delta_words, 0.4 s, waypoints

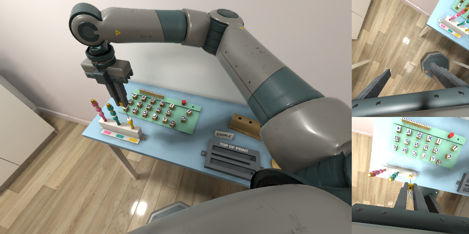R -197 400 369, 0 100 0, 98 0 -22, 16. L -554 259 114, 0 100 0, 94 0 35, 128. Base. Camera 648, 0 80 60, 100 0 0

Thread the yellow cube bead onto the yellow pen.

R right 1 down 27 tipaway 0 close 6 L right 0 B500500500
